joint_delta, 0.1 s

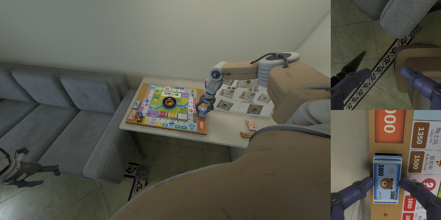R joints 78 59 -105 74 -62 0 56, 373 -495 42, 0 0 -100, 63 78 0, 35, tips 0 -25 146, 0 26 146. L joints 98 45 -121 98 -64 1 -127, 384 348 106, 0 0 -100, 1 -100 0, 43, tips 0 30 146, 0 -30 147. Torso joints 533. Base. Camera 86 -38 637, 55 -31 -78, -49 -87 0

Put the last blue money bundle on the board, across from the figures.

R500501501505499498503485t500512497i500483495 L500500500500500500500501t500500500i500500500 B500500500
